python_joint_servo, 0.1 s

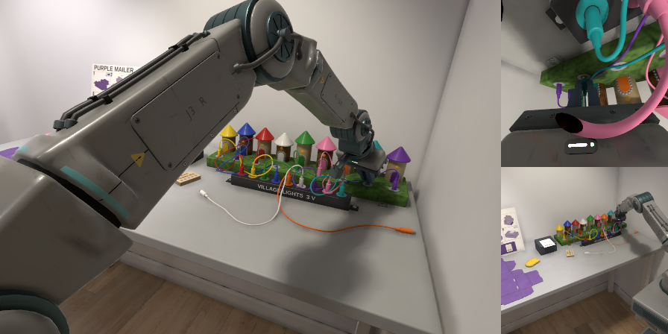R joints 17 58 -17 65 14 18 4, 770 -366 911, 53 -39 -75, 59 81 0, 10. Torso joints 510. Base. Camera -2 -196 1228, 90 19 -38, 22 -98 3
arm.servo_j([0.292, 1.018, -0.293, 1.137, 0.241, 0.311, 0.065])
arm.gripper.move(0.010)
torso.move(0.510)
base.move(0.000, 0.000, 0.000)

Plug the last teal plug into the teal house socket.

arm.servo_j([0.296, 1.048, -0.289, 1.122, 0.243, 0.311, 0.067])
arm.gripper.move(0.000)
